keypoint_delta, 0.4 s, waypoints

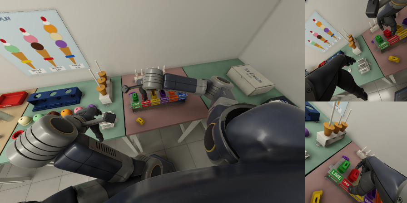R -58 454 369, -2 100 1, -37 -2 93, 38, tips 15 10 124, 15 83 126, 7 43 73, -10 40 65, -22 40 57. L -216 396 160, 0 100 0, 36 0 -93, 96, tips 15 12 123, 21 -106 124, 4 -106 125, -13 -107 122, -28 -104 102. Base. Camera 1421, 0 82 57, 100 0 0

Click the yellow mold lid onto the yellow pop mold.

R482546419527499508481500489t500499500i500500500m500500500r500500501l500501501 L500500500500500501500500501 B499500500
